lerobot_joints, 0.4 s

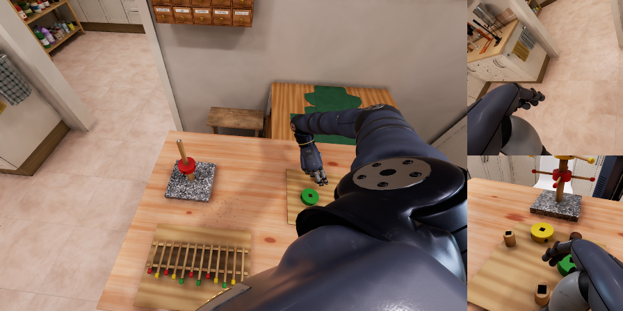R joints 43 61 -84 54 91 -95 -136, 258 -584 75, -36 -41 -84, -74 67 0, 78, tips 15 0 124, 23 93 125, 7 93 126, -10 40 66, -22 39 60. L joints 55 68 -20 112 70 -97 28, 496 384 507, 0 0 -100, -100 0 0, 96, tips 15 12 123, 21 -106 124, 4 -106 125, -13 -107 122, -28 -104 102. Torso joints 806. Base. Head -35 53. Camera 110 -43 769, 49 -35 -80, -58 -81 0
{"right_j1.pos": 42.7, "right_j2.pos": 61.4, "right_j3.pos": -84.4, "right_j4.pos": 54.0, "right_j5.pos": 91.2, "right_j6.pos": -95.4, "right_j7.pos": -135.6, "right_grip.pos": 81, "right_thumb_x.pos": 14.8, "right_thumb_y.pos": 0.5, "right_thumb_z.pos": 124.3, "right_index_x.pos": 23.3, "right_index_y.pos": 93.3, "right_index_z.pos": 125.3, "right_middle_x.pos": 6.6, "right_middle_y.pos": 93.4, "right_middle_z.pos": 125.5, "right_ring_x.pos": -9.9, "right_ring_y.pos": 40.2, "right_ring_z.pos": 66.2, "right_little_x.pos": -21.7, "right_little_y.pos": 38.7, "right_little_z.pos": 60.0, "left_j1.pos": 54.9, "left_j2.pos": 67.8, "left_j3.pos": -19.8, "left_j4.pos": 112.3, "left_j5.pos": 70.2, "left_j6.pos": -97.4, "left_j7.pos": 28.3, "left_grip.pos": 100, "left_thumb_x.pos": 15.1, "left_thumb_y.pos": 12.0, "left_thumb_z.pos": 123.1, "left_index_x.pos": 21.1, "left_index_y.pos": -105.7, "left_index_z.pos": 124.2, "left_middle_x.pos": 4.0, "left_middle_y.pos": -106.2, "left_middle_z.pos": 125.3, "left_ring_x.pos": -12.5, "left_ring_y.pos": -106.9, "left_ring_z.pos": 121.5, "left_little_x.pos": -28.1, "left_little_y.pos": -104.4, "left_little_z.pos": 102.2, "t1.pos": 806.1, "forward.pos": 0.0, "left.pos": 0.0, "turn_left.pos": 0.0, "pan.pos": -35.5, "tilt.pos": 53.2}

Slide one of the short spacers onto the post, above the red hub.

{"right_j1.pos": 41.0, "right_j2.pos": 57.4, "right_j3.pos": -84.2, "right_j4.pos": 48.1, "right_j5.pos": 90.9, "right_j6.pos": -93.6, "right_j7.pos": -137.7, "right_grip.pos": 46, "right_thumb_x.pos": 14.9, "right_thumb_y.pos": 16.1, "right_thumb_z.pos": 124.4, "right_index_x.pos": 23.3, "right_index_y.pos": 77.2, "right_index_z.pos": 125.3, "right_middle_x.pos": 6.5, "right_middle_y.pos": 77.4, "right_middle_z.pos": 125.6, "right_ring_x.pos": -9.9, "right_ring_y.pos": 40.0, "right_ring_z.pos": 66.1, "right_little_x.pos": -21.3, "right_little_y.pos": 39.2, "right_little_z.pos": 59.6, "left_j1.pos": 54.9, "left_j2.pos": 67.9, "left_j3.pos": -19.8, "left_j4.pos": 112.3, "left_j5.pos": 70.3, "left_j6.pos": -97.3, "left_j7.pos": 28.3, "left_grip.pos": 100, "left_thumb_x.pos": 15.1, "left_thumb_y.pos": 12.0, "left_thumb_z.pos": 123.1, "left_index_x.pos": 21.1, "left_index_y.pos": -105.7, "left_index_z.pos": 124.2, "left_middle_x.pos": 4.0, "left_middle_y.pos": -106.2, "left_middle_z.pos": 125.3, "left_ring_x.pos": -12.5, "left_ring_y.pos": -106.9, "left_ring_z.pos": 121.5, "left_little_x.pos": -28.1, "left_little_y.pos": -104.4, "left_little_z.pos": 102.2, "t1.pos": 806.1, "forward.pos": 0.0, "left.pos": 0.0, "turn_left.pos": 0.0, "pan.pos": -35.3, "tilt.pos": 53.2}
